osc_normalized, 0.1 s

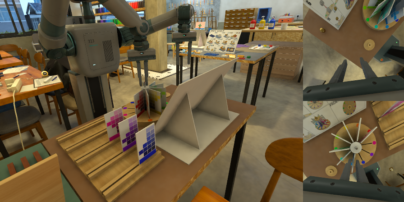R 471 8 141, 0 0 -100, -59 -81 0, 18. L 503 305 190, 0 0 -100, -72 -70 0, 52. Base. Camera 1090 -546 431, -65 63 -43, 71 70 -6

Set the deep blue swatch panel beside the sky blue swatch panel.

[0.072, -0.064, 0.132, 0.002, -0.002, 0.141, 0.72, 0.000, 0.000, 0.000, 0.000, 0.000, 0.000, 0.19, 0.000, 0.000, 0.000]
